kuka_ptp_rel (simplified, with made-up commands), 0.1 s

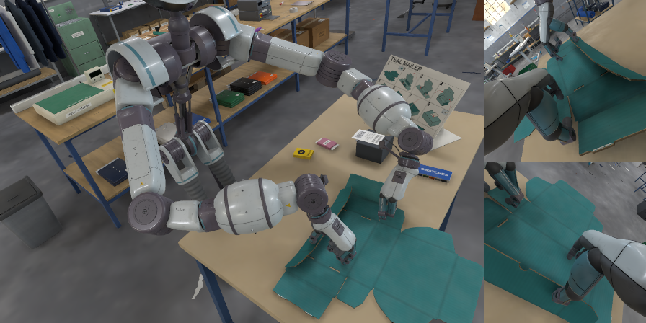R joints 66 33 -57 90 44 -80 41, 741 -131 838, -30 -1 -95, 95 8 -30, 60, tips 22 2 153, 20 110 154, 8 54 85. L joints 83 32 -82 60 113 -57 -72, 811 130 818, 0 -5 -100, -10 99 -5, 30, tips 25 -22 135, 25 -91 135, 9 -54 93. Torso joints 515. Base. Camera 1048 -662 1673, -61 52 -60, 73 67 -17

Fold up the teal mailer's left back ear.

R: PTP_REL {A1 0.08, A2 -0.01, A3 0.02, A4 0.00, A5 0.01, A6 -0.04, A7 -0.01}
R: GRIP(44.3)
R: SET_thumb({thumb_x -0.1, thumb_y -1.1, thumb_z 0.2})
R: SET_middle({middle_x 0.0, middle_y 0.0, middle_z 1.0})
L: PTP_REL {A1 0.73, A2 0.07, A3 -0.51, A4 0.61, A5 0.19, A6 0.11, A7 0.74}
L: GRIP(14.6)
